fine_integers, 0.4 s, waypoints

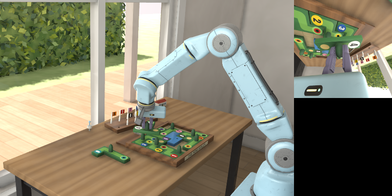R 574 71 895, 15 -21 -97, 83 56 1, 16. Base. Camera -131 1047 1407, 56 -77 -31, -80 -60 5
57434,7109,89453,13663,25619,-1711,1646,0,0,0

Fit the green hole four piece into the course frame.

49579,1169,89088,17832,23236,-2356,46,-10,-2,0
